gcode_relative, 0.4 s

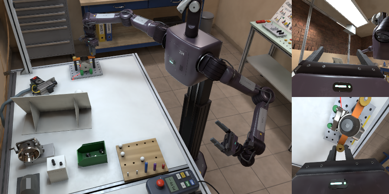R 320 -738 163, 0 0 -100, 21 -98 0, 25. L 250 443 319, 45 -69 57, -84 -55 0, 110. Base. Camera 1052 953 1282, -45 -61 -65, -82 57 3

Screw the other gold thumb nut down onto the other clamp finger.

T1 G91 G1 X0.0 Y-0.5 Z-8.6 A0.0 B0.0 C0.0 S15.0
